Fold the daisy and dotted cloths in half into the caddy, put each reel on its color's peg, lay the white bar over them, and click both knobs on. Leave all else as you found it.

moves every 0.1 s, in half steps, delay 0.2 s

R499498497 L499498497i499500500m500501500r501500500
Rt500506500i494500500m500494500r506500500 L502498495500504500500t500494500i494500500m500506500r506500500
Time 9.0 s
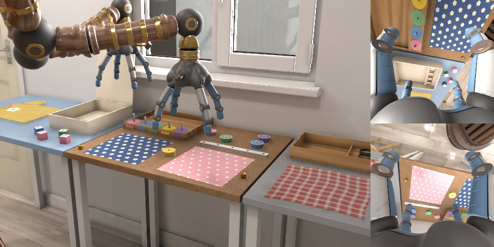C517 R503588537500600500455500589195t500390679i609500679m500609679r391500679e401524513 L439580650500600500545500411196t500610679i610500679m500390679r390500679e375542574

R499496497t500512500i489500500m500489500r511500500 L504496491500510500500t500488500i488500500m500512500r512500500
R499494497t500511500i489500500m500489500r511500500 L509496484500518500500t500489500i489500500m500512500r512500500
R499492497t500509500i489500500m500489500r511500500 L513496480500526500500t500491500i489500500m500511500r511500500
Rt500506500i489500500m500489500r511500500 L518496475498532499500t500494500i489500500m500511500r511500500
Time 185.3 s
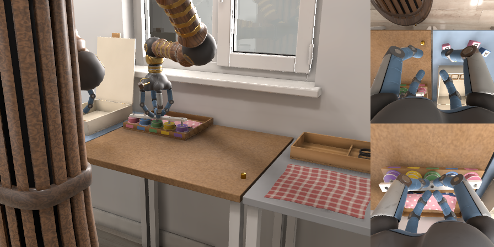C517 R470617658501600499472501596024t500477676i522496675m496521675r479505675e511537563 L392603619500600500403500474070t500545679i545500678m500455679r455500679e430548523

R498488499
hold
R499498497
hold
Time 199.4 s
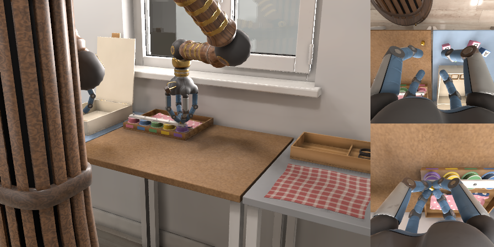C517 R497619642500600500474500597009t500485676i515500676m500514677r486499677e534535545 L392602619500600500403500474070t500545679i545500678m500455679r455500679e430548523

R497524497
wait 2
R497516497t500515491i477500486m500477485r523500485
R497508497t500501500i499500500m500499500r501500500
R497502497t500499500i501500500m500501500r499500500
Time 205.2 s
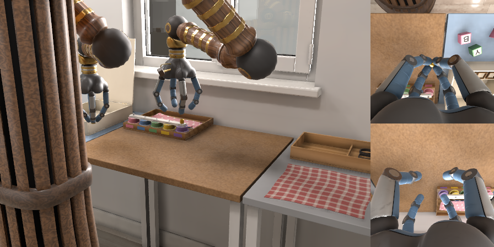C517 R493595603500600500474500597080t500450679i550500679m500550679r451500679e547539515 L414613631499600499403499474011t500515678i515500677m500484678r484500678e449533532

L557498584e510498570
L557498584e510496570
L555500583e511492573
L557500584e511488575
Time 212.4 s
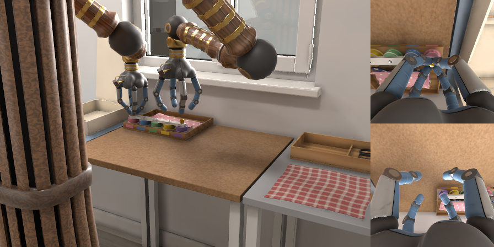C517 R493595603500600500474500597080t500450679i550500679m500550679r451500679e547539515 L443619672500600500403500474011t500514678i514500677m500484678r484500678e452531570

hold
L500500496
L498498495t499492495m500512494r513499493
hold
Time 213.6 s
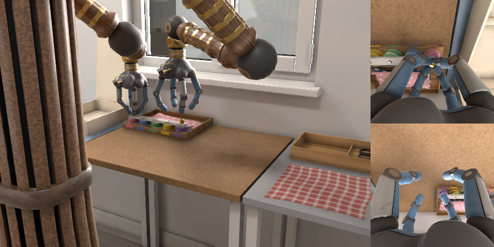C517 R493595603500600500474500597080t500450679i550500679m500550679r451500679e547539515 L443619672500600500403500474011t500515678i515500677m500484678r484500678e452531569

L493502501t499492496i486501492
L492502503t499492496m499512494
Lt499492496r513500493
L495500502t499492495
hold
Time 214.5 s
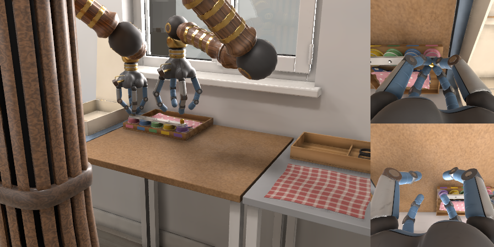C517 R493595603500600500474500597080t500450679i550500679m500550679r451500679e547539515 L443619672500600500403500474011t500514678i515500677m500484678r485500678e452531570

L497504503
L495500507
L495502507
L498500505
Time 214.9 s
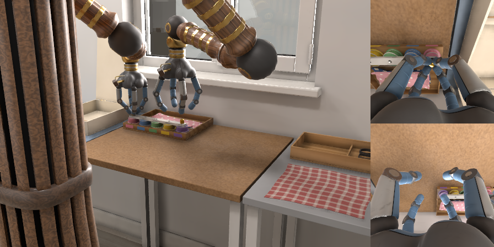C517 R493595603500600500474500597080t500450679i550500679m500550679r451500679e547539515 L443619672500600500403500474011t500514678i515500677m501484678r485500678e452531570

L496498505
L497500503
L496502500
L496504500
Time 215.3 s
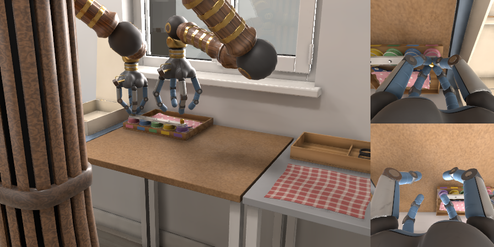C517 R493595603500600500474500597080t500450679i550500679m500550679r451500679e547539515 L443619673500600500403500474011t500514678i515500677m501484678r485500678e452531570

hold
hold
L498502504
L500502504
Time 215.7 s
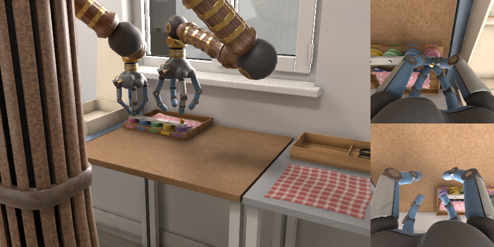C517 R493595603500600500474500597080t500450679i550500679m500550679r451500679e547539515 L443619672500600500403500474011t500514678i515500677m501484678r485500678e452531570

L497502503
L496504500t499492496i485500491m498511494
hold
L496506500
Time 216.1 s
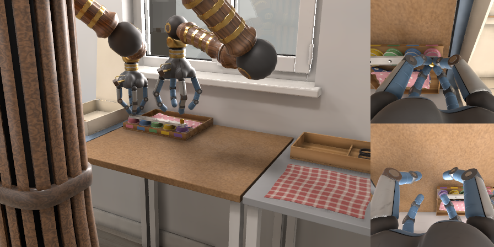C517 R493595603500600500474500597080t500450679i550500679m500550679r451500679e547539515 L443619672500600500403500474011t500515678i515500677m501484678r485500678e452531570

hold
L497504501
L500502500
L501500503
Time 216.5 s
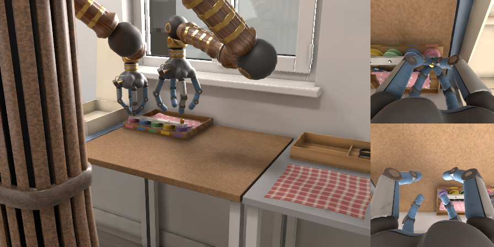C517 R493595603500600500474500597080t500450679i550500679m500550679r451500679e547539515 L443619672500600500403500474011t500515678i515500677m500484678r485500678e452531570

hold
L503498499
L501498498
L500502500
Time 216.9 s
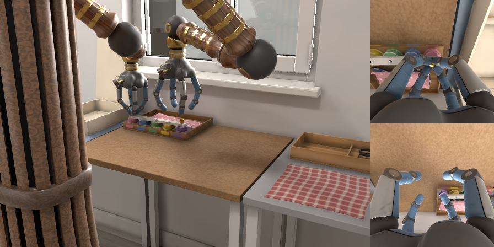C517 R493595603500600500474500597080t500450679i550500679m500550679r451500679e547539515 L443618672500600500403500474011t500515678i515500677m500484678r484500678e452531570

L498502499
L498504499
hold
L500504500
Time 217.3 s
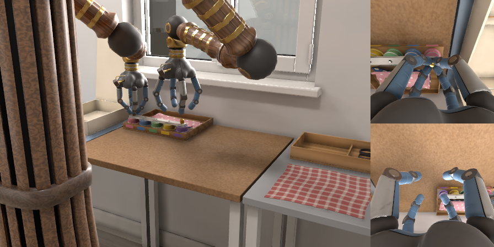C517 R493595603500600500474500597080t500450679i550500679m500550679r451500679e547539515 L443619672500600500403500474011t500515678i514500677m500484678r484500678e452532569

L502504501
L501502498
hold
hold
L498504499
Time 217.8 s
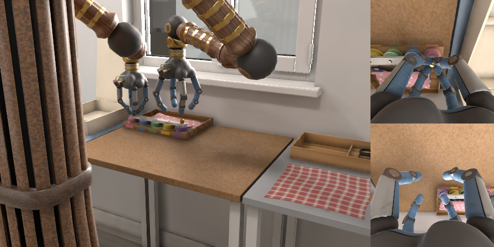C517 R493595603500600500474500597080t500450679i550500679m500550679r451500679e547539515 L443619672500600500403500474011t500515678i514500677m500484678r484501678e452532569

Lt499491495m500511495r513498493
L498506499
hold
L499502497
L498502495
L497502497
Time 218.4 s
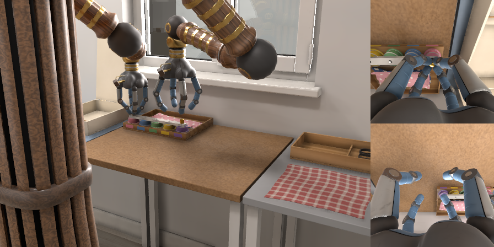C517 R493595603500600500474500597080t500450679i550500679m500550679r451500679e547539515 L443619672500600500403500474011t500515678i514500677m500484678r484500678e452532569

L495500496
hold
L495500496
L493498497t499492496m500512493
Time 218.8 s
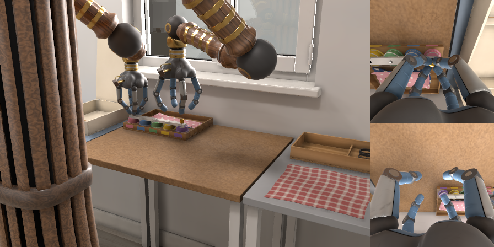C517 R493595603500600500474500597080t500450679i550500679m500550679r451500679e547539515 L443618672500600500403500474011t500514678i514500677m500484679r484500678e451532569

L494498499t499492496
L496502500t499492496
L498504499t499493496i487501493m500511494
L498506499t499495497i490501495m500508496r510499495
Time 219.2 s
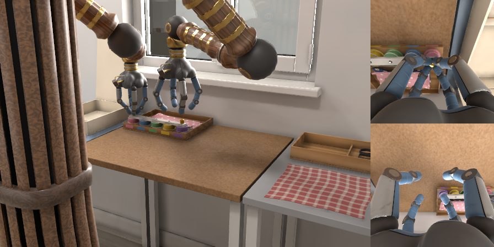C517 R493595603500600500474500597080t500450679i550500679m500550679r451500679e547539515 L443618672500600500403500474011t500514678i514500677m500484679r484500678e451532569

Lt499494496i489501493m500510495r511499494
L496506500t499493496i487500492m500511494r512499493
L493504501t499492496i486500492m500512494r513499493
L493502501t499492496
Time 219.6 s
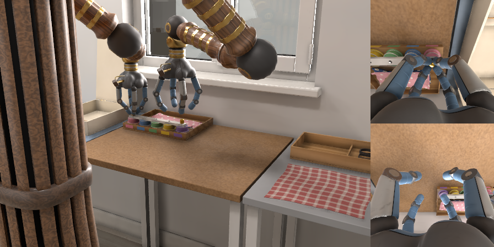C517 R493595603500600500474500597080t500450679i550500679m500550679r451500679e547539515 L443619672500600500403500474011t500514678i514500677m500484678r484500678e451532569

L496504500t499492496
L498504499t499492496
Lt499492496m499513493
L497506501t499492496
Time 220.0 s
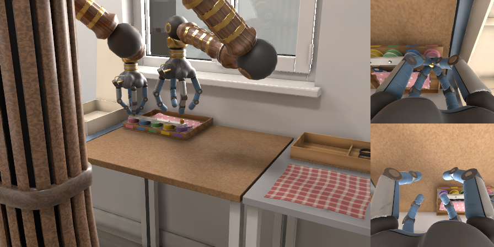C517 R493595603500600500474500597080t500450679i550500679m500550679r451500679e547539515 L442619672500600500403500474011t500514678i515500677m500484679r484499678e451532569

Lt499492496
L496504500t499492495m499512493
L492502503t499492495
L491502505t499492495
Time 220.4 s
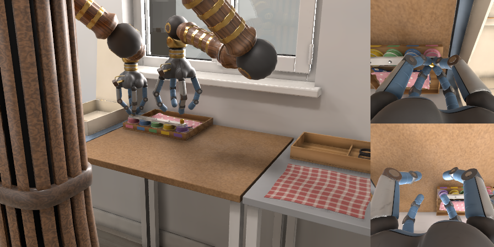C517 R493595603500600500474500597080t500450679i550500679m500550679r451500679e547539515 L442619672500600500403500474011t500514678i515500677m500484678r484499678e451532569

L493500506t499493496
L494498504t499493496r512500493
L496500500t499493496i485501491m499513493
L496502498t499493496
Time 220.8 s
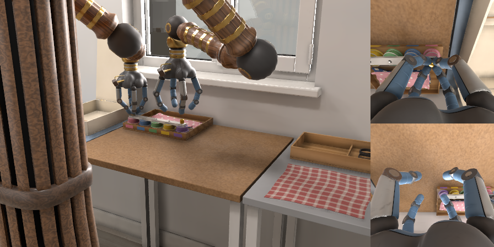C517 R493595603500600500474500597080t500450679i550500679m500550679r451500679e547539515 L442618672500600500403500474011t500514678i515499677m501483678r485499678e451532570

L496504498t499493496
Lt499493496
L498504499t499493496
L497504501t499493496
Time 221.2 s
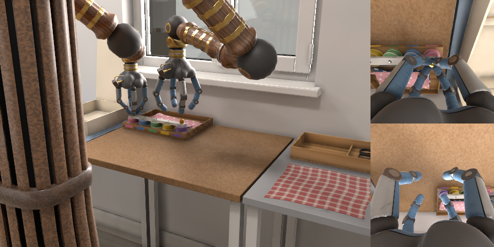C517 R493595603500600500474500597080t500450679i550500679m500550679r451500679e547539515 L442619672500600500403500474011t500514678i514500677m500484678r484499678e451532569

L496502505t499493496i486500492
L497502501t499493496
Lt499493496
L497504501t499492496
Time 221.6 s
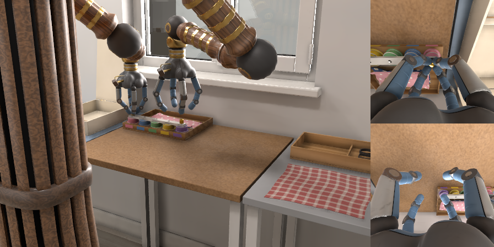C517 R493595603500600500474500597080t500450679i550500679m500550679r451500679e547539515 L442619672500600500403500474011t500514678i515500677m500484678r484500678e451532570

Lt499492496
L498506499t499492496
L497504501t499492496
L498502504t499493496r512499494
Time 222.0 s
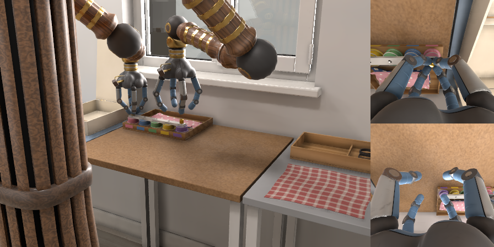C517 R493595603500600500474500597080t500450679i550500679m500550679r451500679e547539515 L442619672500600500403500474011t500514678i514500677m500484678r484500678e451532570

L499502502t499492496
Lt499492496
L498504499t499492496
L498506499t499492496
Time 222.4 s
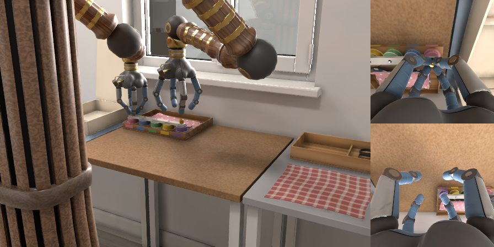C517 R493595603500600500474500597080t500450679i550500679m500550679r451500679e547539515 L442619673500600500403500474011t500514678i515500677m500484678r484500678e451532570

Lt499492496
L501504503t499492496
L502502505t499492495r513499493
L503502508t499492495m499512494
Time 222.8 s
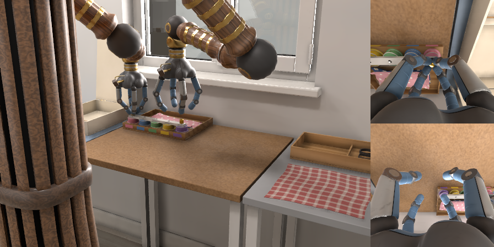C517 R493595603500600500474500597080t500450679i550500679m500550679r451500679e547539515 L442619673500600500403500474011t500514678i515500677m500484678r484500678e451532570

L506500507t499492495
L500498500t499491495
L497502497t499491495
Lt499492496i487499493m499511495r512499494
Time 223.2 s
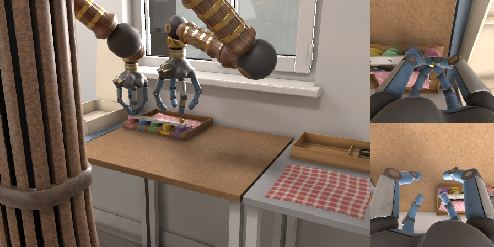C517 R493595603500600500474500597080t500450679i550500679m500550679r451500679e547539515 L443619673500600500403500474011t500515678i515500677m500484678r484500678e451532570

L499504497t499492496i487500492r511499494
Lt499492496i486500492m499512494r512499494
Lt499492495r513499493
L503502499t499492495
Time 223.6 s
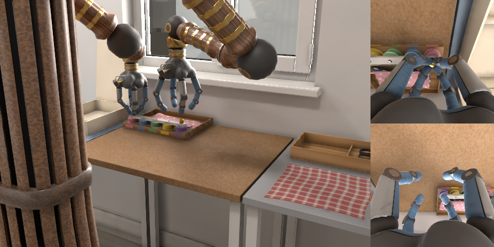C517 R493595603500600500474500597080t500450679i550500679m500550679r451500679e547539515 L443619673500600500403500474011t500515678i514500677m500484679r484500678e451533570

L504502500t499492495m500512493
L504500500t499491495
L503498497t499491495m500511494
L502500496t499491495
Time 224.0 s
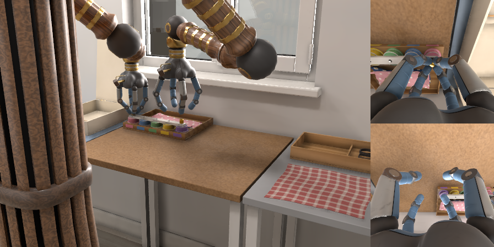C517 R493595603500600500474500597080t500450679i550500679m500550679r451500679e547539515 L443619673499600500403499474011t500515678i514501677m500485678r484501678e451532570

L499502497t499491495
L499504497t499491495
Lt498491495
Lt498491495
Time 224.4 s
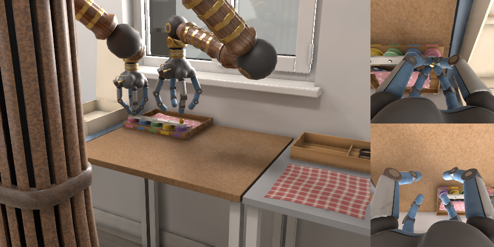C517 R493595603500600500474500597080t500450679i550500679m500550679r451500679e547539515 L443619673500600500403500474011t500515678i514501677m500485678r484501678e451533569

L502504496t498491495
L504502495t498491495
Lt498491495
L501502498t498491495
L498504499t498491495
Lt498491495
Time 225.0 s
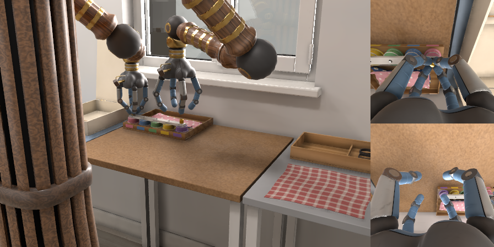C517 R493595603500600500474500597080t500450679i550500679m500550679r451500679e547539515 L443619673499600500403500474011t500515678i514501677m499485678r484501678e451533569

L499506497t498491495
L501506498t498491495
L502502496t498491495
L500502496t498491496i487500493
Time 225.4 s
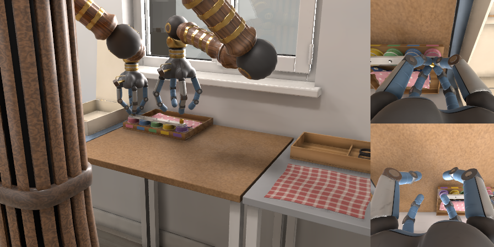C517 R493595603500600500474500597080t500450679i550500679m500550679r451500679e547539515 L443619673500600500403500474011t500515678i514500677m500485678r484501678e450533569

Lt498491495m501511494
L499504497t498491495
Lt498491495
Lt498491495i487500492
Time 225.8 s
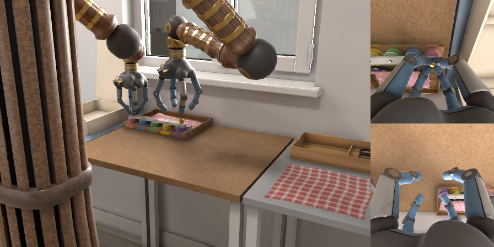C517 R493595603500600500474500597080t500450679i550500679m500550679r451500679e547539515 L443619673500600500403500474011t500515678i514500677m500485678r484501678e450533569

L499506497t498491495
Lt498491495
Lt498491495
Lt498491495i486500492r515498492
L499508497t498482489i475500483m500524485r526498483
L499514497t498473481i463500470m500536472r538499470
L499520497t498473481i462500469m500537471r539499469
L499524497t500472480m500540468r540500468
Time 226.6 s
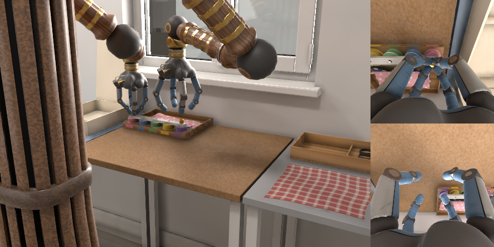C517 R493595603500600500474500597080t500450679i550500679m500550679r451500679e547539515 L443619673500600501403500474010t500514677i514500676m500485678r485500678e450533569

L499526497t500471479i461500469m500541466r542500466
L499530497496500498500t500470478i460500467m500542465r542500465
hold
Lm500542465r543500465
